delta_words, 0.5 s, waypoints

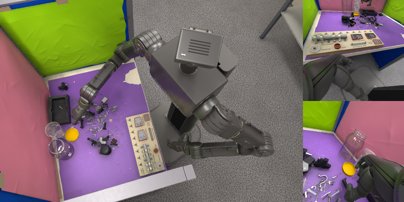R -326 1285 378, 4 99 -16, -78 -7 -63, 30, tips 13 10 91, 13 68 91, 5 37 62, -8 33 56, -18 33 50. L 191 1344 303, 8 73 68, 88 -38 30, 81, tips 13 10 103, 18 -89 104, 3 -90 105, -11 -90 102, -24 -88 86. Base. Camera 1385, 4 93 36, 100 -4 0

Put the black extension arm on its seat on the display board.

R left 55 down 28 away 42 tipaway 14 ccw 23 tipleft 10 close 1t500500499i500500500m500500500r500500500l500500500 L right 0 B500500500
